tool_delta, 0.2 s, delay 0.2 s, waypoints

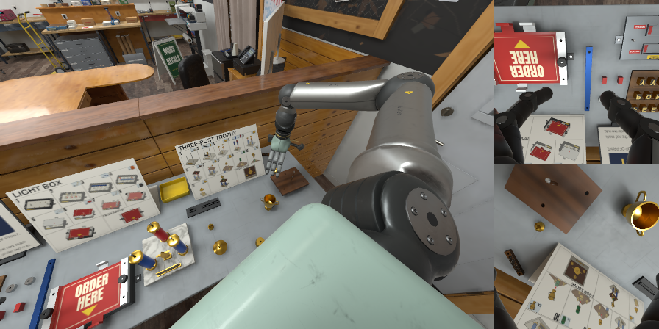R 145 572 531, 1 100 -1, -36 0 -93, 126, tips 0 -97 130, 23 96 133, 0 96 133, -23 97 132. L -676 520 -40, 0 100 0, -94 0 -34, 55, tips 0 37 144, 23 -102 129, 0 -36 147, -23 -98 133. Base. Camera 783, 0 75 66, 100 0 0

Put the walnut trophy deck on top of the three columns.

R587448540500500423500t500500500i500500500m500500500r500499500 L499501501500500500501t500500500i500501500m500500500r500494494 B500500500
